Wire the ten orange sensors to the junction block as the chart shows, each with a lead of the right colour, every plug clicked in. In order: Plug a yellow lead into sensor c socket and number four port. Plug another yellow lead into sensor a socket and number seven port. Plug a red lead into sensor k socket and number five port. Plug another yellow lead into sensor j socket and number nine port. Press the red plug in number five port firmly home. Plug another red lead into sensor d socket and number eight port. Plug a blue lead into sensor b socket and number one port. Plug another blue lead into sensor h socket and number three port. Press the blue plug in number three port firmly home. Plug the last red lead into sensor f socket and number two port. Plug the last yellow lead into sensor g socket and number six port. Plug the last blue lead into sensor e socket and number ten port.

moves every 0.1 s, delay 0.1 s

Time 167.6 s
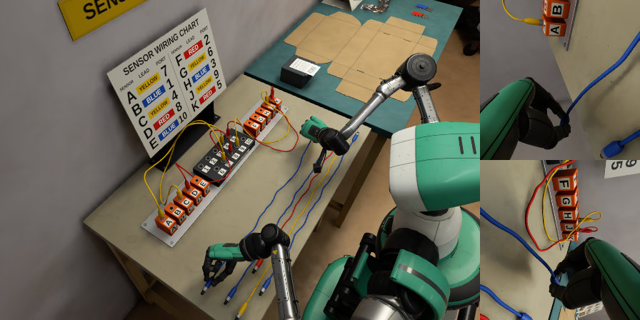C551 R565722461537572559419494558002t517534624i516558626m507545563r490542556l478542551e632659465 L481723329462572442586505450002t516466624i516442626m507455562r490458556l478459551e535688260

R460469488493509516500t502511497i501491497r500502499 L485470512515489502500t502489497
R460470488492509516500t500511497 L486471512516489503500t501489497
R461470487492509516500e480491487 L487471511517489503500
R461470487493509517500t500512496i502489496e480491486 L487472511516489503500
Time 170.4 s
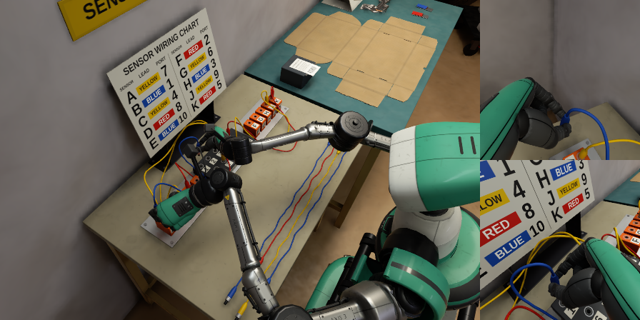C551 R467710428431572510515500599001t517535624i516558626m507545562r490543556l478542551e578682422 L446693362447575540564504577002t516465624i516442626m507455562r490457556l478458551e521677286

R501525500t500510497i501490497 L496500504507495501500
R500519500 L497500503505496501500
R500510500 L498500501503498501500
Ri502489496
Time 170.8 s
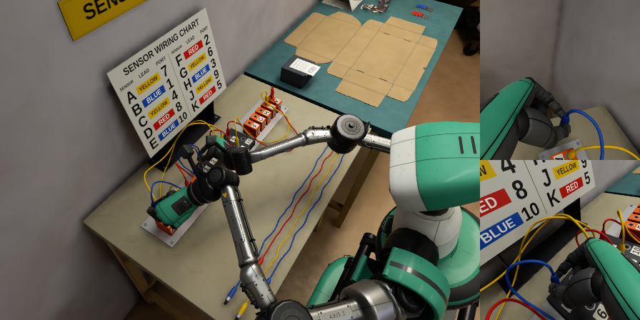C551 R467719428431571511515500599002t516535624i516558626m507545562r490543556l478542551e578686423 L444693363444571542559499581002t515465624i516442626m507455562r490457556l478458551e520678287

hold
L501499500
hold
hold
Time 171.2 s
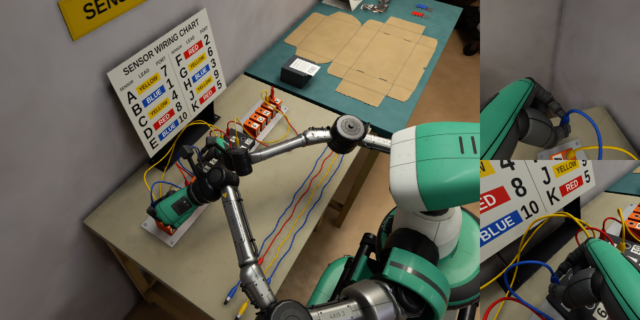C551 R467719428431571510515500599002t516535624i516558626m507545563r490543556l478542551e578686423 L444693363444571542559499581002t515465624i516442626m507455562r490457556l478458551e520678287

L501499500
hold
L501499501
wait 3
R501502499502500499500
R500504499504500498500
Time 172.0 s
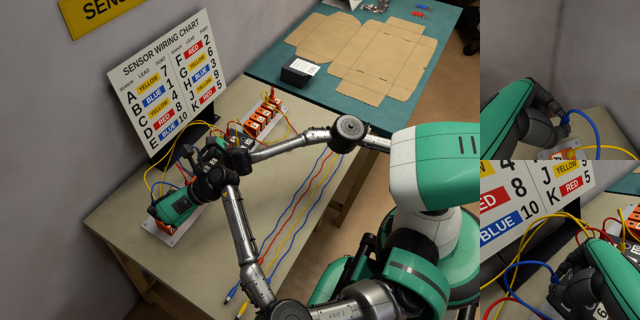C551 R467719428431571511515500599002t516535624i516558626m507545563r490543556l478542551e578686423 L444693363444571542559499581002t515465624i516442626m507455562r490457556l478458551e520678288

R500505499
R500504500
R501504500
R501503500 Lt502490497
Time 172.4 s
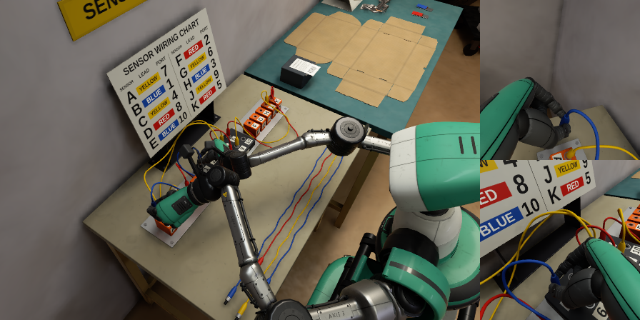C551 R467721428432572513515496599002t516535624i516558626m507545563r490543556l478542551e577687422 L444693363444571542559499581002t515465624i516442626m507455562r490457556l478458551e520678288

R500503500
R500503500
R500503500
R501503500
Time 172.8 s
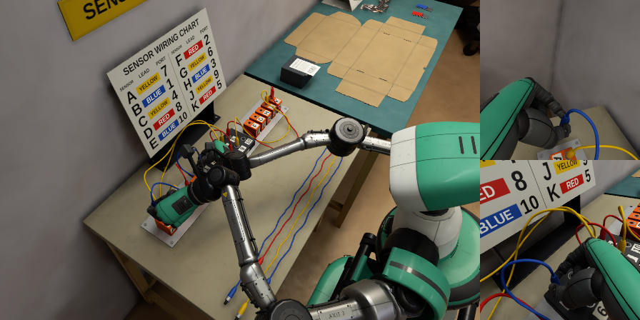C551 R467722428432572513515496599002t516535624i516558626m507545563r490543556l478542551e577688422 L444693363444571542559499581002t515465624i516442626m507455562r490457556l478458551e520678288

R500503500
R499504500t500513496i502488496
R499504500t499515495i502486495
R499505500t500517494i503483494
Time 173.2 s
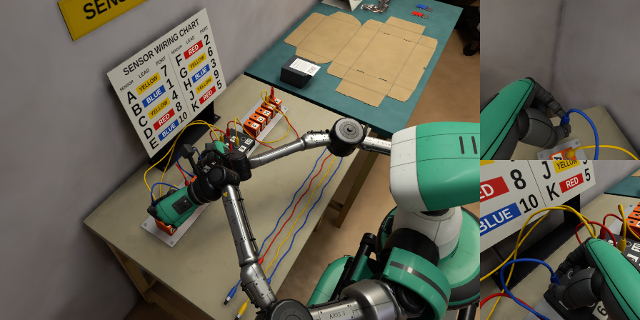C551 R467723428432572513515496599001t516535624i516558626m507545563r490543556l478542551e577688422 L445693363444571542559499581002t515465624i516442626m507455562r490457556l478458551e520678288

R499506500t500519493i503481493 L500500500
R499506500t500520492i503479491
Rt500521492i503478491
hold
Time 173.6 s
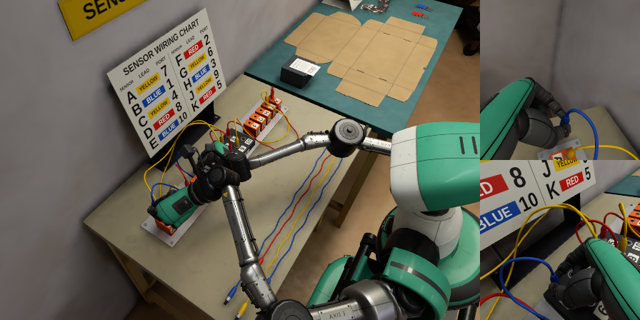C551 R467723428432572513515496599001t516536624i516558626m507545562r490543556l478542551e577688422 L445693363444571542559499581002t515465624i516442626m507455562r490457556l478458551e520678287

hold
R499504499t501528488i505472486
Rt501529487i504470485
R500506498t501529486i505470484
